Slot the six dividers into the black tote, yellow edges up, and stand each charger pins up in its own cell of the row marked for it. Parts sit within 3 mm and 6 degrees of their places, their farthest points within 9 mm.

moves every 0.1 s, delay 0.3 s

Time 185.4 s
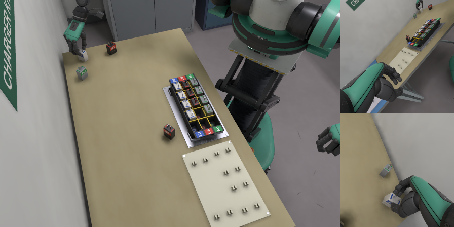C554 R399721505500600498452498413022t515527624i524565625m507565625r490540564l479539557e488655546 L620684356495600499600505503014t515467624i524439626m506439625r490459566l478461560e705637413

R525485480500504500500t500511498i500494499r500500497l500501498
R536486472500506500500
R542488467500506500500r499501497l500501498
R543489465499506500500e514495520
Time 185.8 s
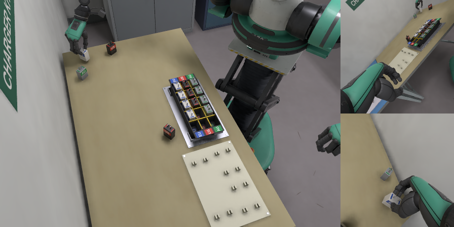C554 R403717502499600498449498414022t515527624i523564625m506564625r491540560l479539555e490654550 L620684356495600499600505503014t515467624i524439626m506439625r490459566l478461560e705637413

R544491464499506499500e511499515
R544492464499507499500r500501499l500501498e508498509
R544492464500507499500
R544493465500506499500
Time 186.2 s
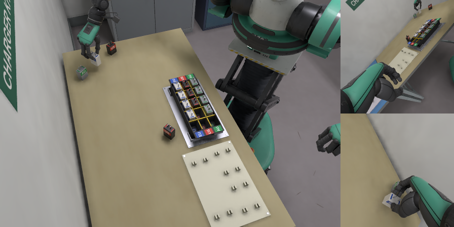C554 R421712488498600498441498419022t514527624i524564625m506564625r490541558l478541553e497650561 L620684356495600499600505503014t515467624i524439626m506439625r490459566l478461560e705637413

R543491465500506499500r500501499
R543492465500507499500
R543492465500507499500
R543492465500507499500
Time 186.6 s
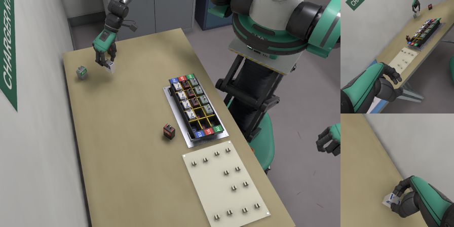C554 R439708472498600499434498425022t514527624i524564625m506564625r490542557l478542551e500649564 L620684356495600499600505503014t515467624i524439626m506439625r490459566l478461560e705637413

R543492465499507500500
R543492465500506500500
R543492466500506499500
R543492466500507499500
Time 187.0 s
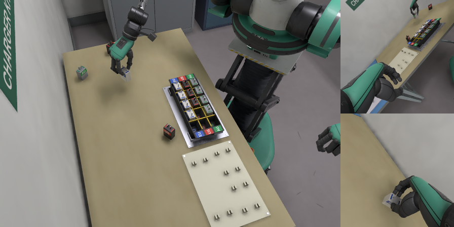C554 R458705457499600499426498433022t514527624i524564625m506564625r490542556l478542551e496650559 L620684356495600499600505503014t515467624i524439626m506439625r490459566l478461560e705637413

R543492465500507500500e480506455
R543492465500506500500
R542491466500506500500
R542492466501507499500
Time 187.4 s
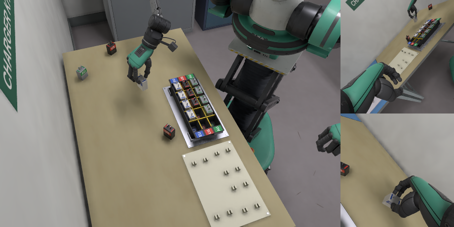C554 R477702442499600499420498440022t514527624i524564625m506564625r490542556l478542551e488653546 L620684356495600499600505503014t515467624i524439626m506439625r490459566l478461560e705637413

R542492465501507499500e495503436
R543492465500506500500e501500435
R543492465500506500500e507500436
R543493466500507500500e513501436
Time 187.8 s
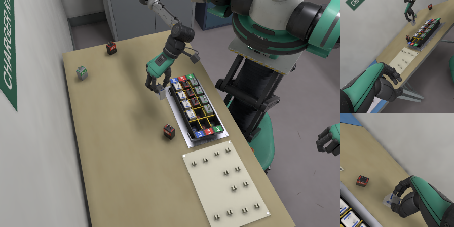C554 R493698429499600499415498448022t514527624i524564625m506564625r490542556l478542551e481656522 L620684356495600499600505503014t515467624i524439626m506439625r490459566l478461560e705637413

R543495466500507500500e518494439
R541500467500506500500e522483445
R533508473500506500500e521480458
R523517483500506500500e517485471
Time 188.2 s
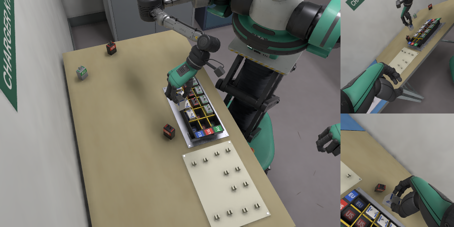C554 R514695412499600499409499458022t514527624i524564625m506564625r490542556l478542551e484656494 L620684356495600499600505503014t515467624i524439626m506439625r490459566l478461560e705637413

R512521492499505499500e511496483
R504517497499503499500
R501509499
R500503500500500500500
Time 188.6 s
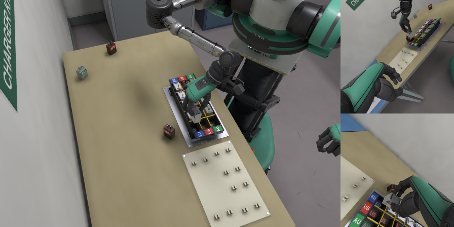C554 R526700402498600500406498466022t514527624i524564625m506564625r490542556l478542551e493649475 L621684356495600499600505503014t515467624i524439626m506439625r490459566l478461560e705637413

hold
hold
R500505500500502500500
R500512500499503501500
